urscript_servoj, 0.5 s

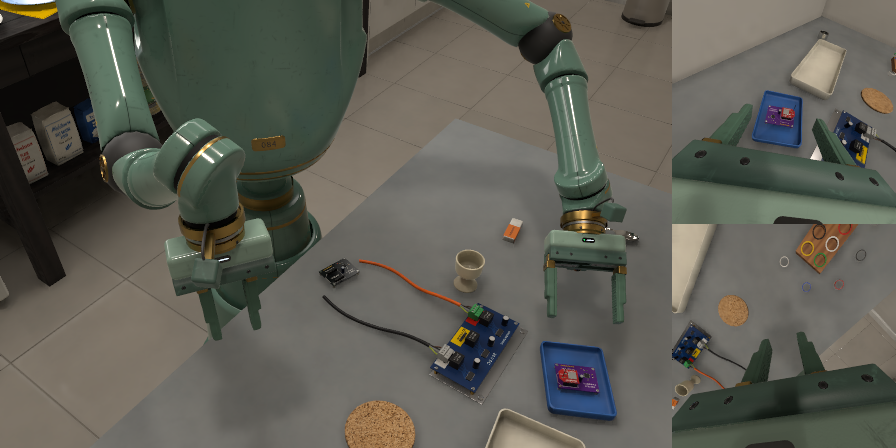R joints 54 -5 -18 78 126 154 133, 572 -103 230, 18 5 -98, 9 -100 -3, 36. L joints 28 63 -50 81 124 -9 122, 554 411 93, 81 -31 -49, -37 -93 -2, 85. Torso joints 391. Base. Camera 1061 -100 798, -73 18 -66, 23 97 1
servoj([0.9371, -0.0818, -0.3208, 1.3654, 2.2056, 2.6882, 2.3128]) # right
rq_move(172) # right
servoj([0.4881, 1.0961, -0.8688, 1.4201, 2.1650, -0.1608, 2.1322]) # left
rq_move(59) # left
set_torso([0.391])
set_base([0.000, 0.000, 0.0000])

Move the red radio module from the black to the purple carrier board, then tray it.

servoj([0.9371, -0.0814, -0.3217, 1.3663, 2.2051, 2.6890, 2.3128]) # right
servoj([0.5057, 1.1572, -0.9033, 1.4828, 2.1607, -0.1398, 2.1734]) # left
set_base([0.000, 0.000, -0.0003])
